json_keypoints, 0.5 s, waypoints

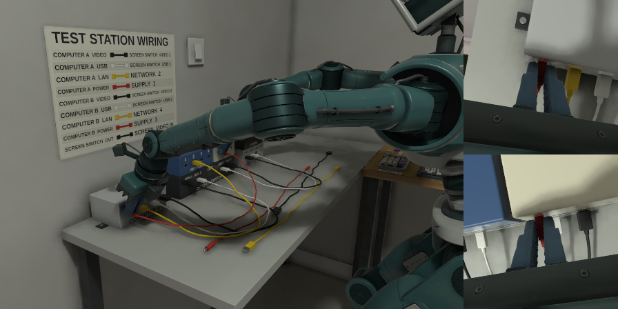R 612 60 110, 50 1 -86, 1 -100 0, 9. L 611 458 50, 51 0 -86, 0 -100 0, 9. Base. Camera -22 1003 420, 52 -81 -27, -84 -54 1
{"right": {"points": [552.2, 59.7, 213.6, 612.3, 75.0, 109.9, 612.7, 45.9, 109.9]}, "left": {"points": [549.7, 457.2, 153.1, 610.9, 443.1, 49.7, 610.9, 472.2, 49.9]}, "base": [0.0, 0.0, 0.000]}

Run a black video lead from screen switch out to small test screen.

{"right": {"points": [548.7, 60.4, 217.3, 608.7, 83.2, 113.5, 609.3, 39.1, 113.5]}, "left": {"points": [546.6, 458.6, 156.0, 607.7, 436.9, 52.7, 607.7, 481.3, 52.9]}, "base": [-0.1, 0.1, 0.001]}
